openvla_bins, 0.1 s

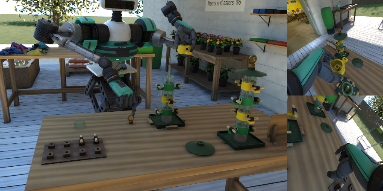R -79 64 1130, -3 95 31, 80 20 -56, 46, tips 15 5 124, 15 88 126, 7 43 74, -9 40 66, -21 39 59. L 199 -237 1227, -14 98 -13, -97 -10 23, 36, tips 15 -11 124, 15 -79 126, 6 -45 63, -11 -43 56, -22 -42 51. Base. Camera 546, 3 -95 -31

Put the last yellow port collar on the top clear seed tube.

128 128 128 128 128 128 122 128 128 128 128 128 128 128 128 128 128 128 128 128 128 128 119 129 129 128 128 128 56 128 128 128 128 128 128 128 128 128 128 128 128 128 128 128 128 128 128
